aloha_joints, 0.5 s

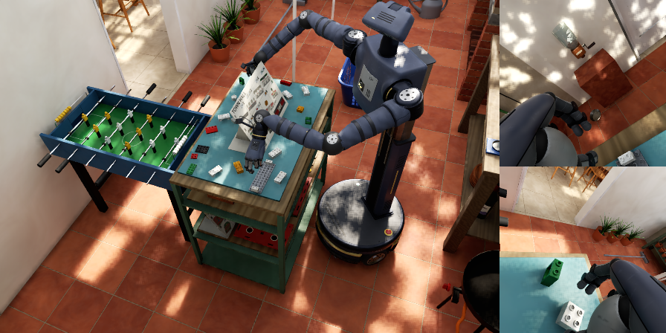R joints 85 75 -124 74 -126 53 -74, 443 -683 936, 0 0 -100, 14 -99 0, 57, tips 15 11 124, 24 82 126, 6 83 125, -10 40 66, -22 39 59. L joints 73 5 -73 59 29 -100 95, 682 87 1073, 1 4 -100, -64 -77 -4, 27, tips 15 -26 125, 23 -68 125, 7 -68 126, -10 -40 66, -22 -39 60. Torso joints 838. Base. Camera 958 1229 2437, -15 -64 -76, -95 30 -7
[1.281, 0.090, -1.271, 1.023, 0.504, -1.753, 1.656, 0.28, 0.015, -0.026, 0.125, 0.023, -0.068, 0.125, 0.007, -0.068, 0.126, -0.010, -0.040, 0.066, -0.022, -0.039, 0.060, 1.482, 1.314, -2.168, 1.286, -2.195, 0.932, -1.290, 0.59, 0.015, 0.011, 0.124, 0.024, 0.082, 0.126, 0.006, 0.083, 0.125, -0.010, 0.040, 0.066, -0.022, 0.039, 0.059, 0.838, 0.000, 0.000, 0.000]

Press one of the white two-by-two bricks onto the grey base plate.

[1.281, 0.090, -1.271, 1.024, 0.504, -1.754, 1.656, 0.28, 0.015, -0.026, 0.125, 0.023, -0.068, 0.125, 0.007, -0.068, 0.126, -0.010, -0.040, 0.066, -0.021, -0.039, 0.060, 1.421, 1.283, -2.178, 1.267, -2.208, 0.894, -1.221, 0.40, 0.015, 0.025, 0.124, 0.024, 0.074, 0.125, 0.006, 0.073, 0.125, -0.010, 0.040, 0.064, -0.021, 0.039, 0.058, 0.838, 0.000, 0.000, 0.000]
